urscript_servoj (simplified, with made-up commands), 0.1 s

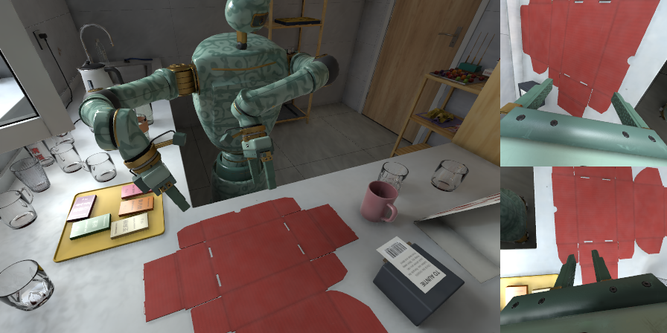R joints 109 54 -84 75 -103 99 -112, 628 -320 963, 17 38 -91, 95 19 26, 30. L joints 119 -7 -103 76 -133 91 -28, 598 -100 934, 54 1 -84, -84 -3 -54, 110. Torso joints 206. Base. Camera 1051 -296 1369, -75 26 -61, 33 94 -1
right: servoj([1.8972, 0.9388, -1.4574, 1.3142, -1.8046, 1.7250, -1.9572])
right: rq_move(185)
left: servoj([2.0769, -0.1303, -1.7980, 1.3200, -2.3128, 1.5955, -0.4956])
left: rq_move(0)
set_torso([0.206])
set_base([0.000, 0.000, 0.0000])

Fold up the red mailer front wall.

right: servoj([1.9194, 0.9653, -1.4404, 1.3592, -1.8133, 1.7364, -1.9394])
left: servoj([2.1217, -0.1281, -1.8028, 1.3531, -2.3002, 1.6030, -0.4727])
set_torso([0.186])
set_base([0.000, 0.000, -0.0003])
